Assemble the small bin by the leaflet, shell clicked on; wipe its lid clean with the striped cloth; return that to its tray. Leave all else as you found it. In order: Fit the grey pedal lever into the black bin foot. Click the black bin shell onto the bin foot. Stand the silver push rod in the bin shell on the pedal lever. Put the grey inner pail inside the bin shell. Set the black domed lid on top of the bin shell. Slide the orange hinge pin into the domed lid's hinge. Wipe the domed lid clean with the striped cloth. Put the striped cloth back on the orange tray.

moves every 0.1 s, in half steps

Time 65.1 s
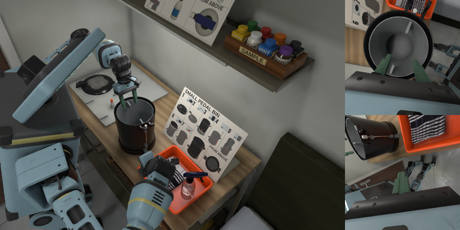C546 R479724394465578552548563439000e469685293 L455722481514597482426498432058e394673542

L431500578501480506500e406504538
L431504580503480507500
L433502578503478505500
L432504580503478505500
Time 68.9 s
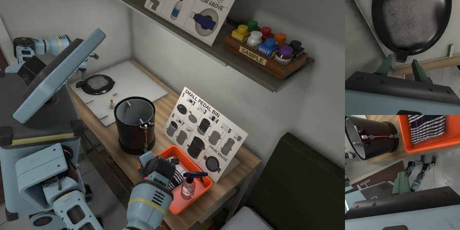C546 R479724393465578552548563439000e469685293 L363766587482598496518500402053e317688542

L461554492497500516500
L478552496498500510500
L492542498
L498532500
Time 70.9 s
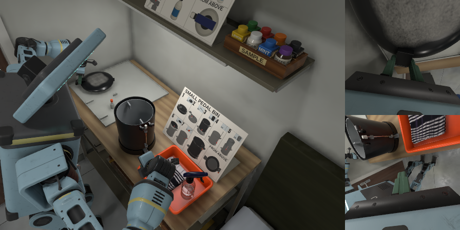C546 R479724394465578552548563439000e469685293 L358773585474597495519500402035e317688542

L537420450500480500500
L548432434498474500500
L555442423498470502500
L557448420498470500500
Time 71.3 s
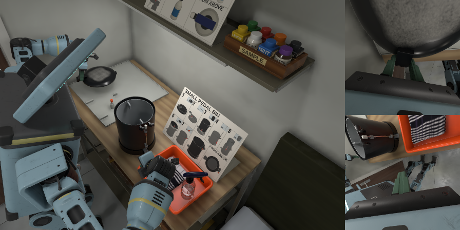C546 R479724394465578552548563439000e469685293 L368755571476597491538501407035e314688540

L560450418498470500500
L559450420498468500500
L559450420498468500500
L560450418498470500500
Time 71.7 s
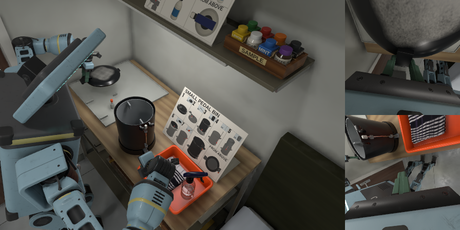C546 R479724394465578552548563439000e469685293 L380744553479597486558501419035e317687542

L560450418498470500500
L559450420498468500500
L559450420498468500500
L559450420498470500500
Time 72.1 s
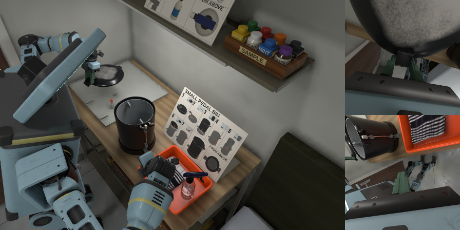C546 R479724394465578552548563439000e469685293 L393733536483597481576501434035e326686546

L559452420498470500500e555482521
L561452421498468500500e561474519
L565456422498468500500
L568464420498468500500
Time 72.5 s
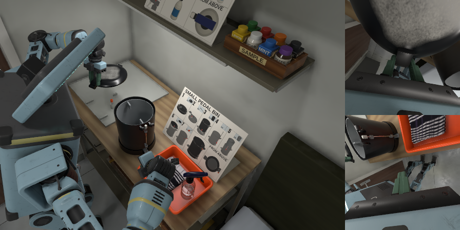C546 R479724393465578552548563439000e469684293 L404724521487597478587501451035e339681550

L569468420498466500500
L573472421498466500500
L575478424500466500500e589472502
L577484424500466500500e593468495
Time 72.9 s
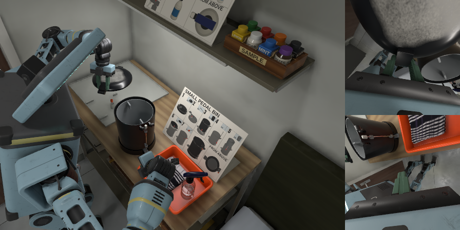C546 R479724394465578552548563439000e469685293 L422717502493597475597501478035e358676551

L581490425498466500500e594472489
L582494427498466498500e593476482
L582500429500466498500e593478476
L584500429500466500500e594480470
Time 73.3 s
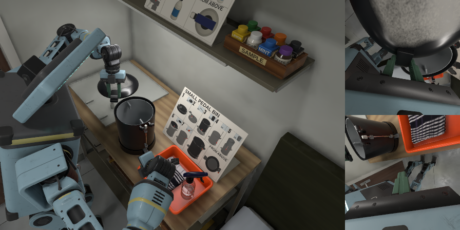C546 R479724394465578552548563439000e469685293 L437716487500596474600500500035e379670548

L584502429500466500500e594480462
L586504430500466500500e591478455
L586502430500466498500
L586504432500466498500
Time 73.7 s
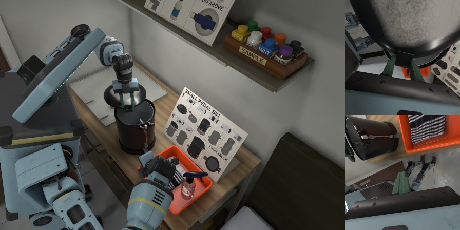C546 R479724394465578552548563439000e469685293 L456717471506597474597501525035e399666538

L581502433500466498500
L576502438500468500500
L559502453500476500500
L541502472500486498500e528476463
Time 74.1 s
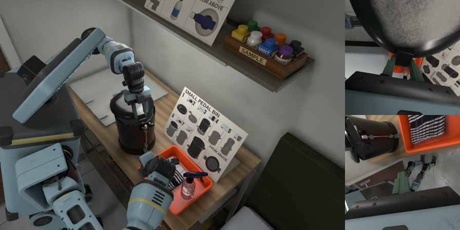C546 R479724393465578552548563439000e469685293 L473718456512597477587501549035e414663525

L521500488500492498500e511474478
L509498498e502484490
Le501494496
L500500500
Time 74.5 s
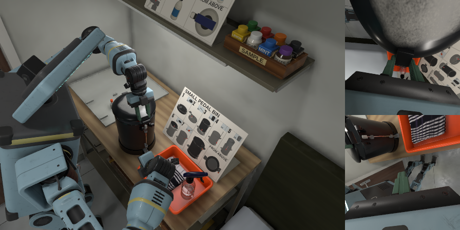C546 R479724393465578552548563439000e469685293 L476718454514596477585500552035e415660522

hold
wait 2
L504506499
L506514499502498500500e506492489
L504518499e504490491
